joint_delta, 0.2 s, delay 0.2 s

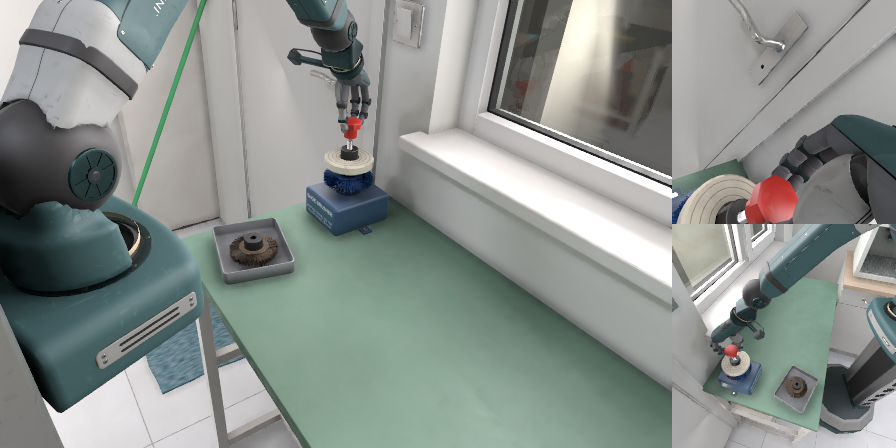R joints -8 40 92 11 0, 701 109 234, 0 0 -100, 99 15 0, 38, tips 14 19 124, 22 73 125, 4 73 126. Torso joints 711. Camera -122 -455 625, 68 49 -55, 60 -80 3

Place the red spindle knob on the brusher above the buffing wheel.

R499504502493501485t502524494i499485496m501490497
